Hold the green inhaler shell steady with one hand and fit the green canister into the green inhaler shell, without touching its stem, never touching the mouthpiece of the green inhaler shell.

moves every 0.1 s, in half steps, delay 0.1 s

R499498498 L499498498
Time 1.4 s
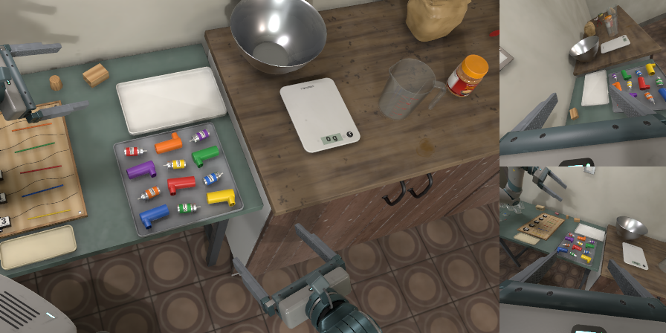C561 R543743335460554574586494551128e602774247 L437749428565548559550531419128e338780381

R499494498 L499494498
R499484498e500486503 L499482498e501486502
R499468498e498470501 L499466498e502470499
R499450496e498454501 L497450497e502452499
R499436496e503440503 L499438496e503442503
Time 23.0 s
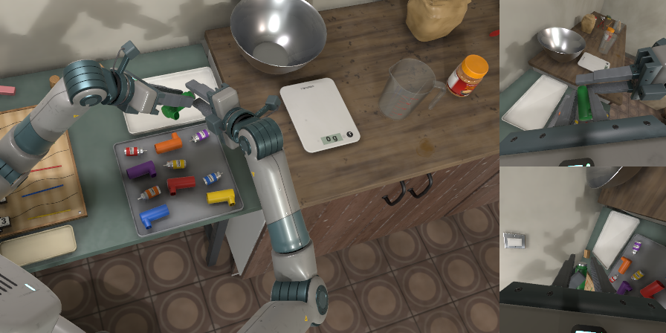C561 R503755429450550571533587463038e563767314 L499754423569563537567466434027e401777381

hold
R504496499
R513494502
R530486498500500500515 L499502496
R549476490 L498508491501502502500
R565462474500500500513 L502524490505506503500e493516485
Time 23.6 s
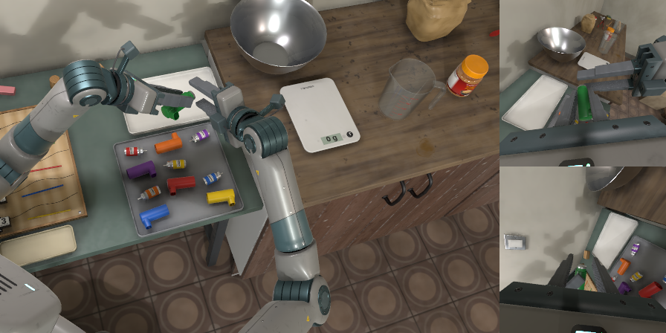C561 R507753429450550571533586462053e565765313 L499755423569563537567466434027e401777381

R576450457 L509546489510510505500
R571450451 L522572492515516508500
R556458455 L534598497519520510500
R534472469 L544614502523524512500
R517484483 L549624506523526512500
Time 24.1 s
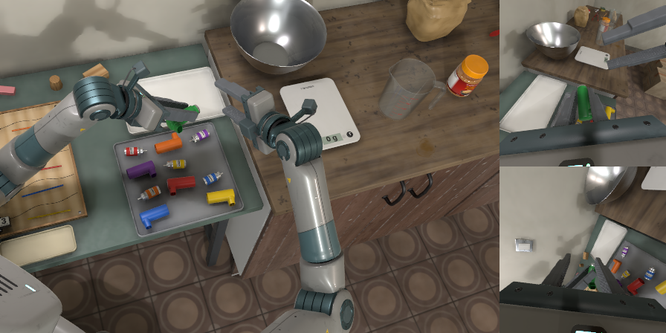C561 R521745421450550571533587463060e575760307 L504771422569563535560478423027e397783375

L550626507526526512500
L552626506525526511500
L549622506522524510500
L544620505519520510500
L535610504515514508500
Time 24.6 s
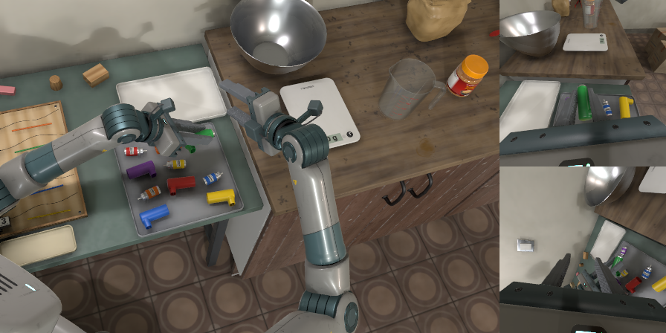C561 R522744420450550571533586462060e576760306 L515798424569564533546496411027e396787370

L524598503511508504500
L515580503
L507562502503502500500
L503542500
L502526499
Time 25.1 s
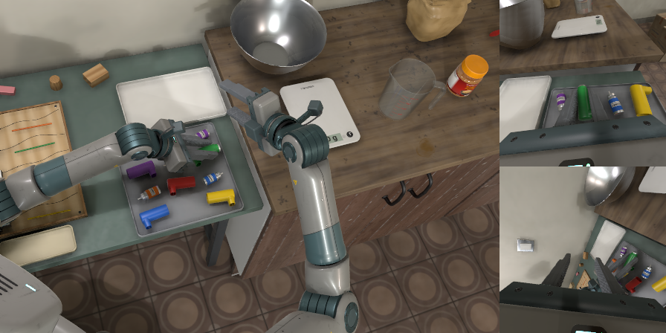C561 R522744420450550571533586462060e576760306 L519815425569564533543501410027e397790366

hold
hold
L499502498
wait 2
L499504498
L499506498500500500516
hold
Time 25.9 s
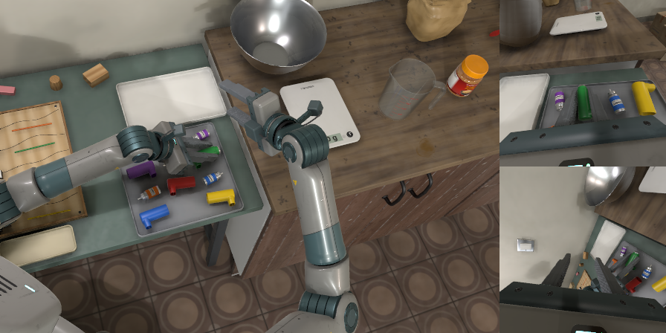C561 R522744420450550571533587463060e576760306 L519816425569564533543501409029e397790366

hold
hold
hold
L496488495
L493478495
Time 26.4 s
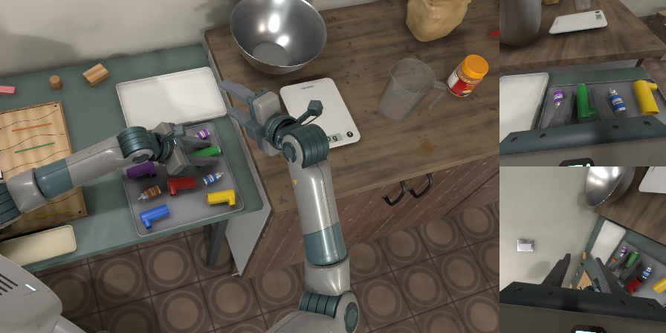C561 R522744420450550571533587462060e576760306 L519817425569564533542501409043e397791366

L486458493
L479440491
L473422486
L466408484
L463402481
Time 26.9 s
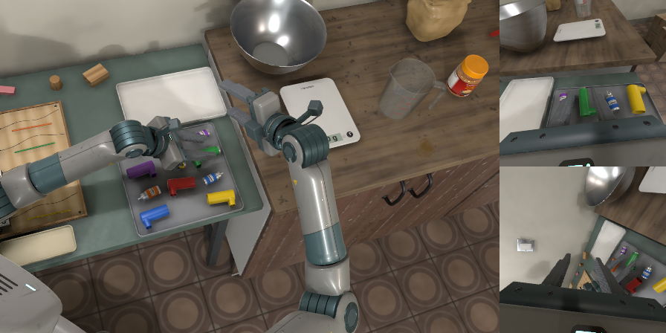C561 R522744420450550571533587463060e576760306 L515804422569564534543501410043e394789368

L463402481
L467418483
L476440487
L485466492
hold
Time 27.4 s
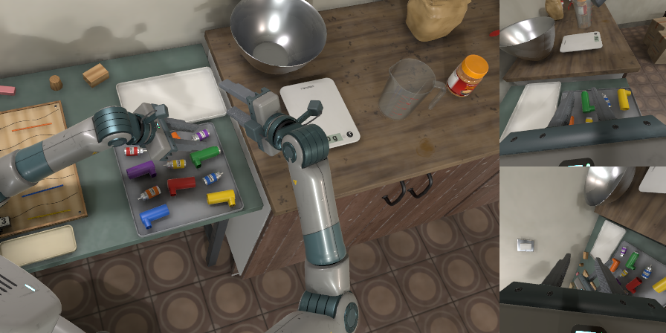C561 R522744420450550571533587463060e576760306 L509789420569564534543501410043e391785372

L499494498
hold
hold
hold
hold
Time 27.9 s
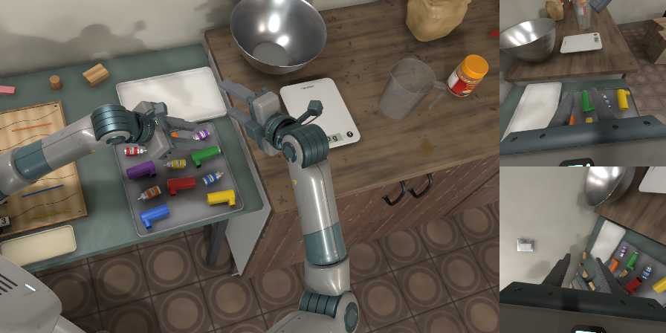C561 R522744420450550571533586462060e576760306 L509788420569564533543501409043e391784373

hold
hold
hold
hold
hold
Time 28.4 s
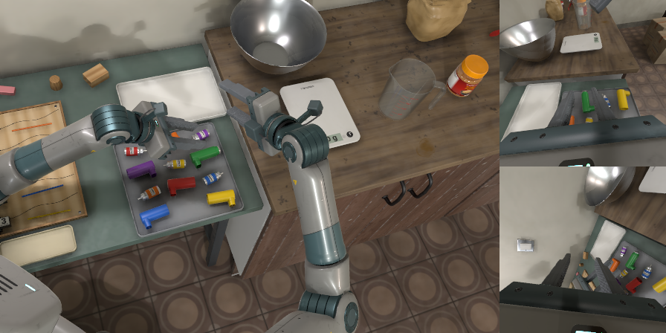C561 R522744420450550571533586462060e576760306 L509788420569564533542501409043e391785373

done
